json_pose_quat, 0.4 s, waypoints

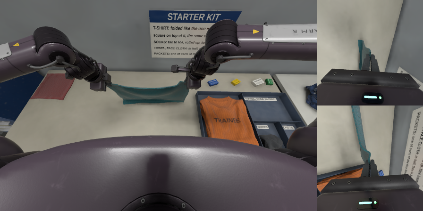R 470 -144 287, 39 2 -92, 92 0 39, 3. L 468 259 275, 39 2 -92, 92 0 39, 3. Base. Head 0 63. Camera 118 1 717, 45 0 -89, 0 -100 0
{"right": {"position": [0.470, -0.144, 0.287], "rotation": [0.133, 0.691, 0.695, 0.147], "gripper": 0.003}, "left": {"position": [0.468, 0.259, 0.275], "rotation": [0.134, 0.693, 0.693, 0.147], "gripper": 0.003}, "base": [0.000, 0.000, 0.000], "head": [-0.001, 1.100]}

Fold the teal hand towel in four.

{"right": {"position": [0.437, -0.145, 0.276], "rotation": [0.128, 0.692, 0.696, 0.141], "gripper": 0.000}, "left": {"position": [0.436, 0.260, 0.263], "rotation": [0.128, 0.695, 0.694, 0.141], "gripper": 0.000}, "head": [0.001, 1.099]}
